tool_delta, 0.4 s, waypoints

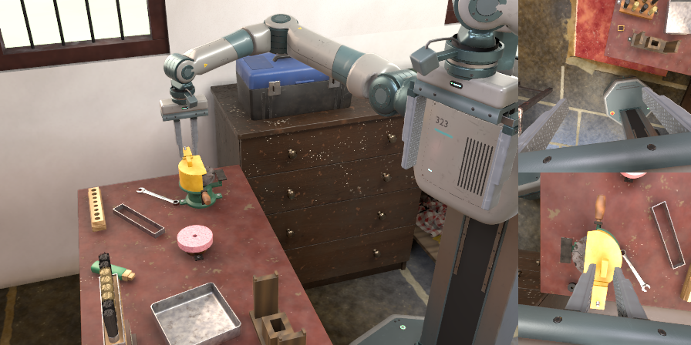R -218 797 1417, 0 100 0, -96 0 -28, 31. L 269 426 672, 0 100 0, -61 0 79, 128. Base. Camera 972, -1 52 85, 100 1 0

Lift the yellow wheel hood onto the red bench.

R500500532 L500500500500500500500 B500500500
